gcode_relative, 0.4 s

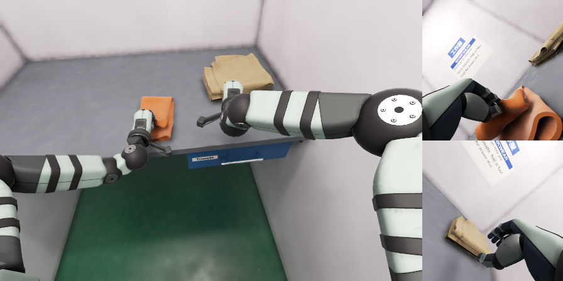R 668 6 971, 64 1 -77, 77 2 64, 33, tips 13 16 105, 17 62 105, 3 62 105, -10 63 103. L 639 267 881, 74 13 -66, -66 -11 -75, 2, tips 11 -30 105, 18 -44 106, 3 -44 108, -11 -40 103. Base. Head 6 49. Camera 133 9 1375, 65 6 -75, 10 -100 0

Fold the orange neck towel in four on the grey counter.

T1 G91 G1 X0.0 Y0.0 Z0.0 A0.0 B0.0 C0.0 S33.2
T2 G91 G1 X-7.0 Y-1.4 Z-8.7 A0.9 B-5.9 C-0.1 S0.0
